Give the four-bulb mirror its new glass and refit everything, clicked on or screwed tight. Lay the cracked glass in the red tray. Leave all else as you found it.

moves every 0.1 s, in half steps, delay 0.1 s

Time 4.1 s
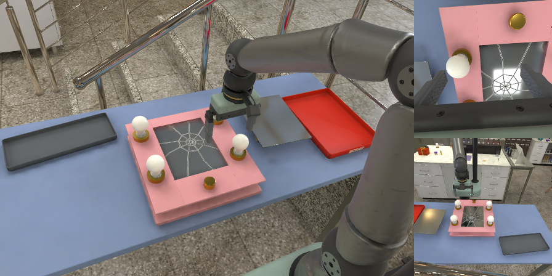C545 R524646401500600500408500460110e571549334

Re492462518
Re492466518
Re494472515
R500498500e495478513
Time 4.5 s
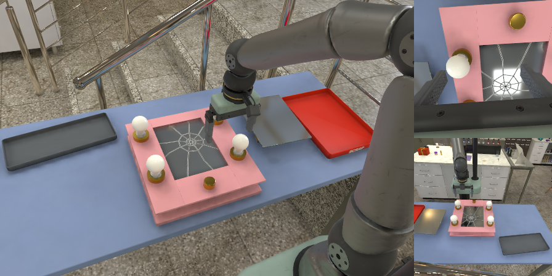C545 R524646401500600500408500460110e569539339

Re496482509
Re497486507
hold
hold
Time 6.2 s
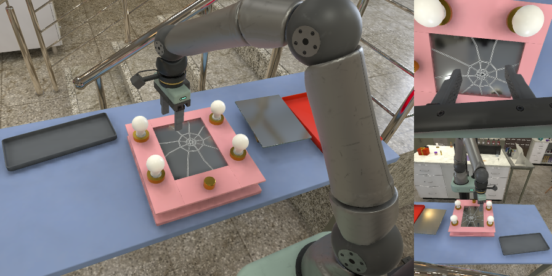C545 R481649416501600500464500593064e536553358

R413508530501602503500
R432510521500582500500
R455512513500556500500
R479508508502530501500
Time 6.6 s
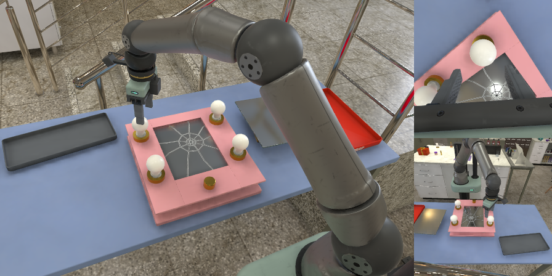C545 R465651421500600500526500597064e525562360

hold
hold
hold
hold
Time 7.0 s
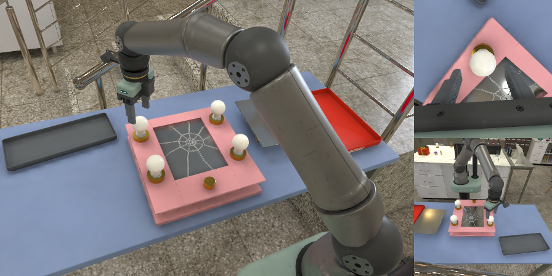C545 R462652422500600500538500592064e522565361

R500524500500524500500
R500546500498544499500
R498554499498532499500
R500550500500512500500
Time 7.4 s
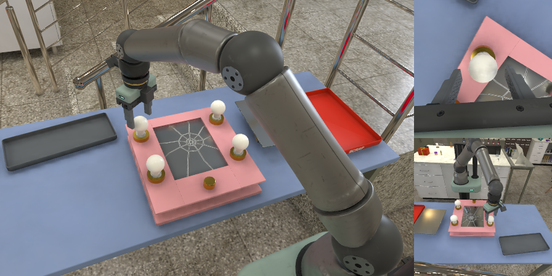C545 R462658422501600499556500583064e520566361

R500548500
R500542500502500501478
R502524501
R500506500
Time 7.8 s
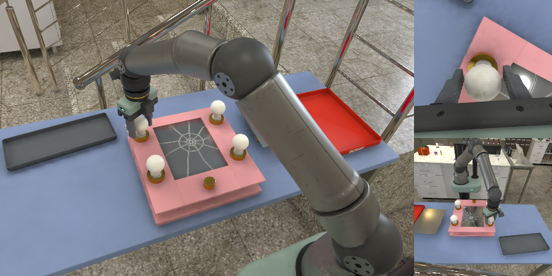C545 R462668422500600500558500582046e517570362

hold
R500502500500492500500
R500502500500450500500
R500502500500406500500e521494526
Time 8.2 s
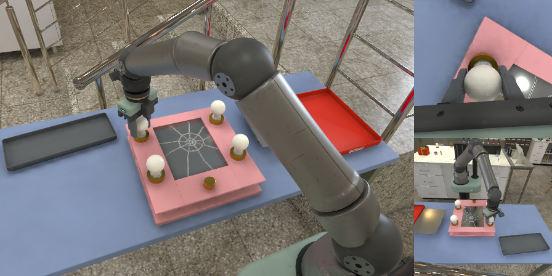C545 R462668422500600500545500589045e518570363

R500502500500386500500
R500502500500382500500
R500502500498382499500
R500502500498384499500
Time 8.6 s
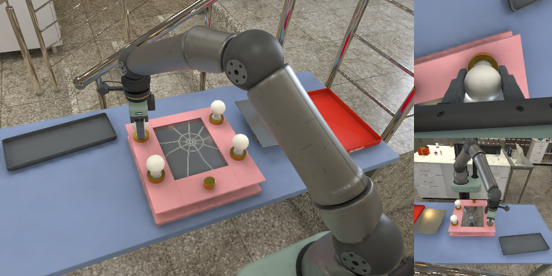C545 R462668422500600500461500592045e523569369

R500500500500384500500
R500500500500384500500
R500500500498384499500
R500500500498384499500
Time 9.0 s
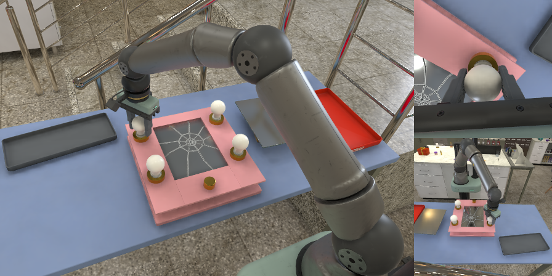C545 R462668422500600500404500528045e528570374

R500500500500384500500
R500500500500384500500e524508530
R500500500498384499500
R500500500498384499500
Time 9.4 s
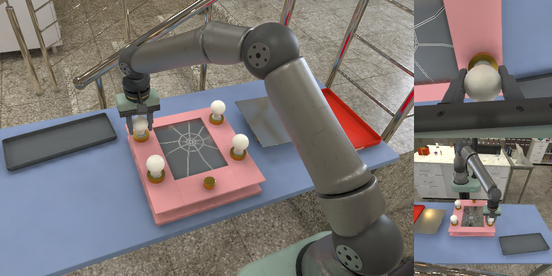C545 R462667422500600500417500444045e533571380

R500500500500386500500
R500500500500386500500
R500500500500384500500
R500500500500384500500
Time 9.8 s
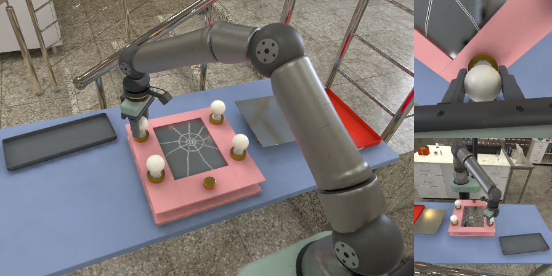C545 R462667422500600500479500402045e536573383

R500500500500384500500e522518529
R500500500499384502500
R500500500499384502500
R500500500500384500500
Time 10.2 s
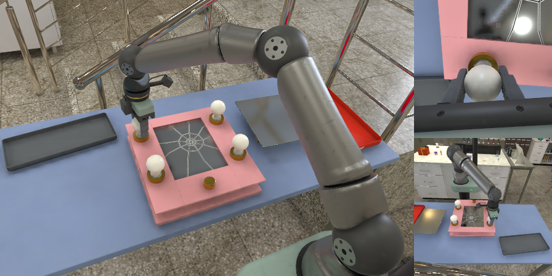C545 R462667422500600500562500422045e540577389

R500500500500384500500
R500500500500384500500
R500500500500386500500
R500500500500390500500e517526522
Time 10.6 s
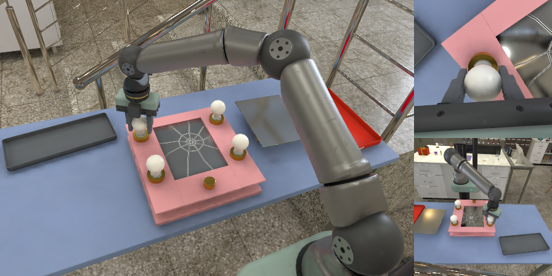C545 R462667422500600500600500498045e543580393

R500500500500416500500
R500500500500446500514
R500500500500474500500
hold
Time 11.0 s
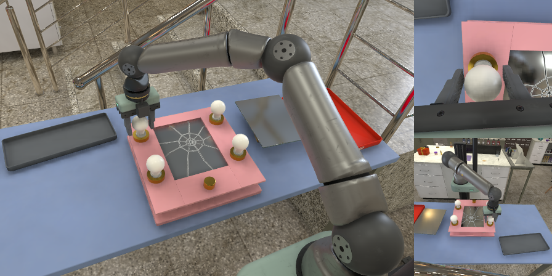C545 R462667422500600500586500551059e546585397

R500500500
R500500500500508500500
R500500500500548500500
R500500500500592500500
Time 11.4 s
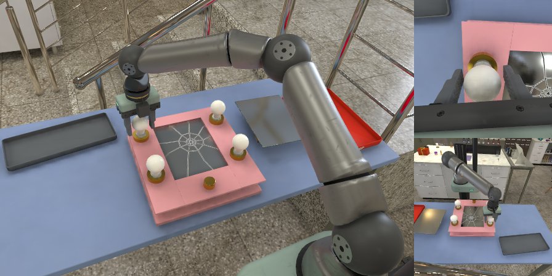C545 R462667422500600500589500545059e546585397

R500500500500612500500
R500500500500616500500
R500500500500616500500e488482482
R500500500500616500500
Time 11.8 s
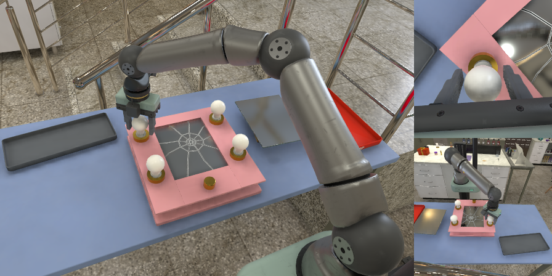C545 R462667422500600500593500464059e543580393

R500500500500616500500
R501500498500616500500
R501500498500616500500
R500500500498616499500
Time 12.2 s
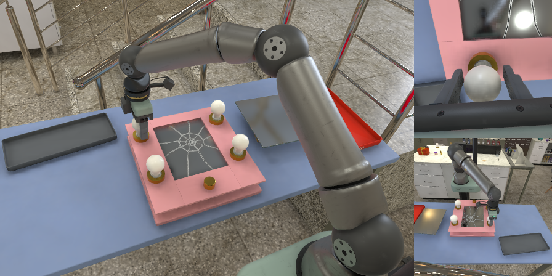C545 R462667422500600500521500402059e538574387

R500500500498616499500e482490481
R499500502501616498500
R500500500501616498500
R498500499500614500500
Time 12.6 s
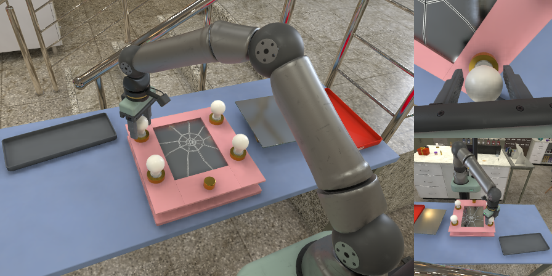C545 R462667422500600500447500415059e535573383

R500500500500614500500
R500498500500616500500
R500500500500616500500
R502502501500614500500e484494480
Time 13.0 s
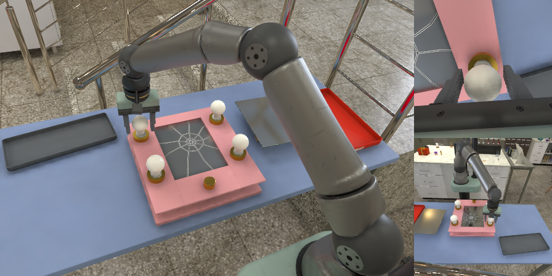C545 R462667422500600499400500498059e529570376

R500500500500614500500
R500500500500616500500
R498500499501616498500
R500500500501616498500
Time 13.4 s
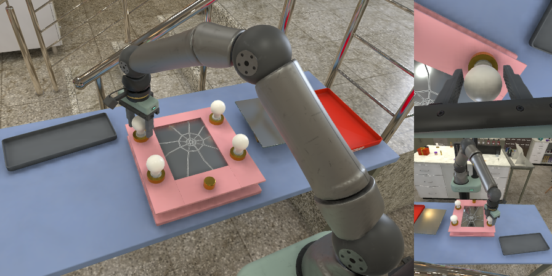C545 R462667422500600500426500568059e526569372

R500500500500616500500
R500500500500614500500
R500500500500614500500e483502480
R500500500500610500500
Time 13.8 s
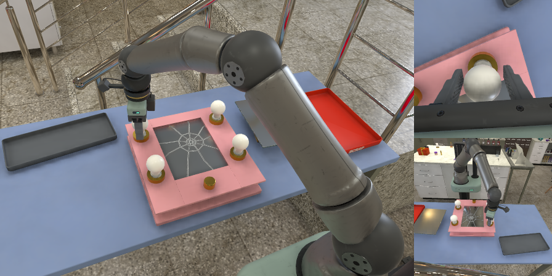C545 R462667422500600500516500599059e520569365

R500500500500584500500
R500500500500552500483
R500500500500526500500
hold
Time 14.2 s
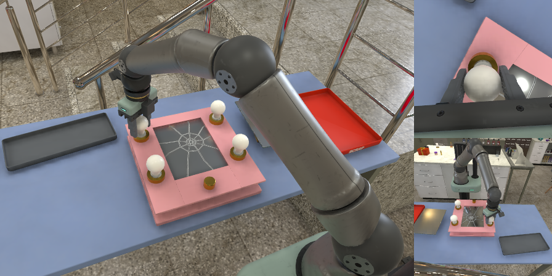C545 R462667422500600499557501582046e518570363

hold
hold
R502500501500500500496
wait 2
R502500501500450500500
R500500500500402500500
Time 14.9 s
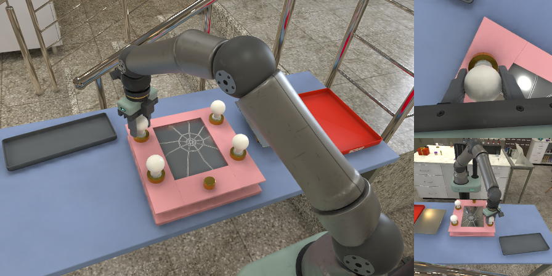C545 R462667422500600500554501584046e519569363

R502500501500386500500
R502500501500384500500
R502500501500384500500e525498528
R502500501500384500500
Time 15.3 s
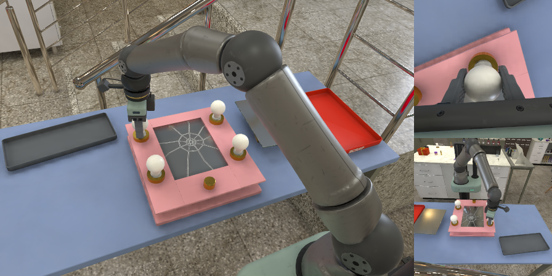C545 R462667422500600500471501596046e523569369

R502500501500384500500
R500500500500384500500
R500500500499384502500
R500500500499384502500
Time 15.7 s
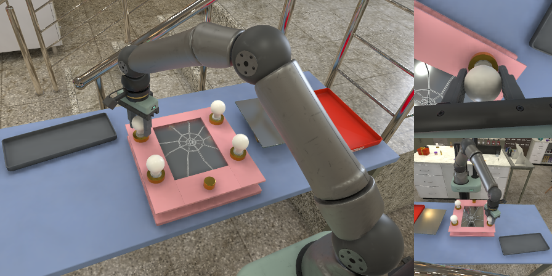C545 R462667422500600500412501548046e527569373

R500500500499386502500
R500500500499386502500e526508531
R500500500499384502500
R500500500499384502500
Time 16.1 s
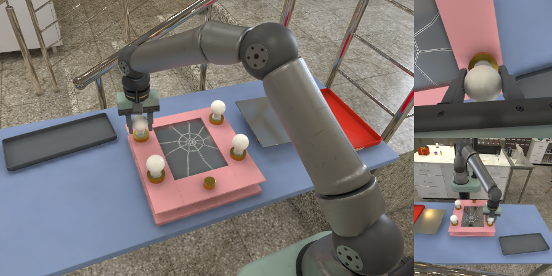C545 R462667422500600500411500454046e533571380

R500500500499384502500
R500498500499384502500
R500498500497386501500
R500498500497384501500
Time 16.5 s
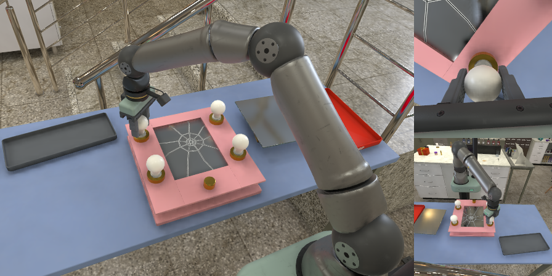C545 R462667422500600500469500405046e536573383

R500498500497384501500e522520529
R500498500498384499500
R500498500500384500500
R500498500498384499500
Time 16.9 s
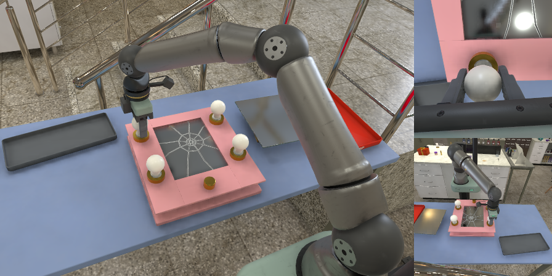C545 R462667422500600500562500422046e541577390

R500498500498384499500
R500498500498384499500e518526525
R500498500500384500500
R500498500500390500500
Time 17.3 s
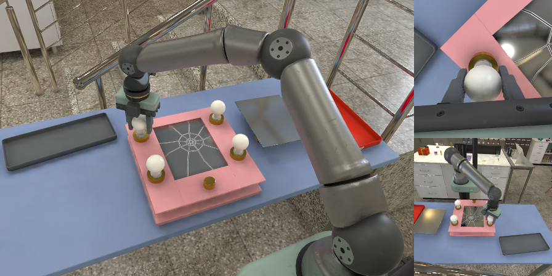C545 R462667422500600500599500487046e544581394

R500498500500416500500
R500498500500446500514
R500498500500474500500
hold
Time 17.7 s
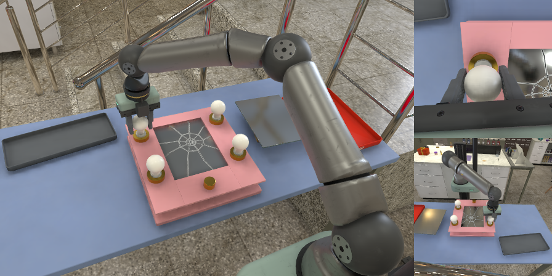C545 R462666422500600500587500549059e546584397

hold
R501502498500510500500
R501500498500550500500
R500500500500592500500e490486487
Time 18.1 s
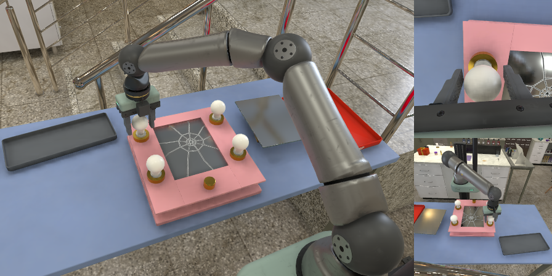C545 R462666422500600500589500545060e545583396

R500500500498612499500
R500500500498616499500
R498498499501614498500
R500500500501614498500
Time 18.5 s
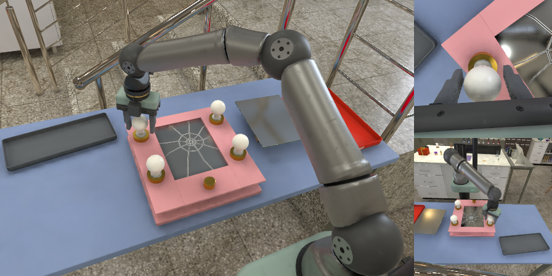C545 R462666422500600499597500474060e543580393

R500500500500616500500e488482482
R502500501500616500500
R502500501500616500500
R498500499500616500500
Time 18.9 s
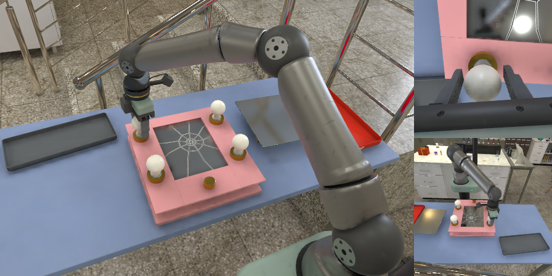C545 R462666422500600500532500405060e539575387

R500500500500614500500
R500502500501614498500
R500500500501616498500
R498500499500616500500e484492480
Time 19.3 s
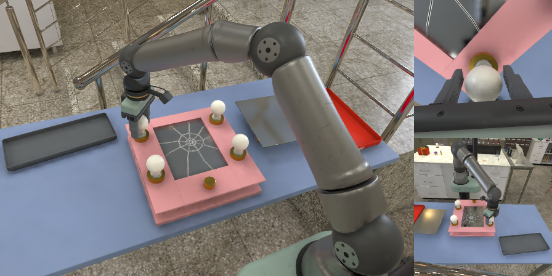C545 R462667422500600500457500410060e535572382

R500500500500616500500
R502500501500616500500
R500500500500616500500
R500500500500614500500
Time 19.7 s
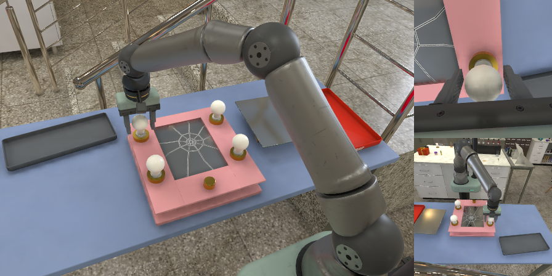C545 R462666422500600500401500487060e530570376

R500500500500614500500
R500500500500616500500
R500500500500616500500
R500500500500614500500
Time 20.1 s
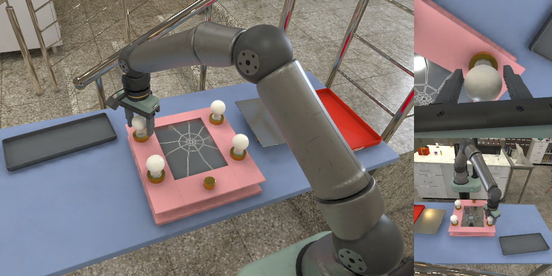C545 R462667422500600500426500568060e525569370

R501500498500616500500e483498480
R500500500500616500500
R500500500500616500500
R500502500501610498500
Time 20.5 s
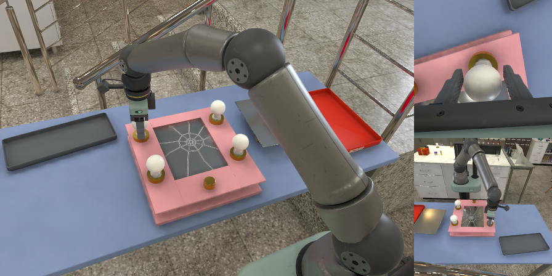C545 R462666422500600500494500600060e522569367

R500502500501584498500
R500500500500552500483
R500498500500524500500
R500500500500506500500
